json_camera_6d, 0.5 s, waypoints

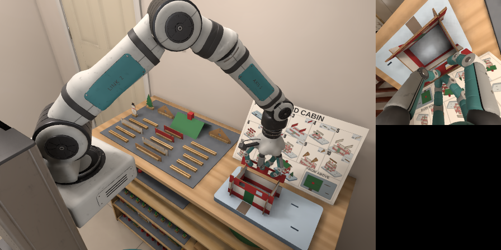R 272 148 883, 1 80 60, 62 -48 63, 2, tips 0 -6 145, 41 -13 147, 7 8 146, -6 9 146, -41 -13 147. Base. Camera 1577, -1 -81 -59
{"arm": {"position": [0.272, 0.148, 0.883], "rotation": [-0.788, -0.357, 0.501, 0.615, -0.476, 0.628], "gripper": 0.002, "thumb": [0.000, -0.006, 0.145], "index": [0.041, -0.013, 0.147], "middle": [0.007, 0.008, 0.146], "ring": [-0.006, 0.009, 0.146], "little": [-0.041, -0.013, 0.147]}, "base": [0.000, 0.000, 0.000]}

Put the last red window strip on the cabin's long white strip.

{"arm": {"position": [0.271, 0.155, 0.887], "rotation": [-0.766, -0.366, 0.529, 0.635, -0.558, 0.534], "gripper": 0.000, "thumb": [0.000, 0.004, 0.139], "index": [0.040, -0.013, 0.147], "middle": [0.001, 0.001, 0.141], "ring": [-0.001, 0.003, 0.142], "little": [-0.040, -0.013, 0.147]}, "base": [0.000, 0.000, 0.000]}
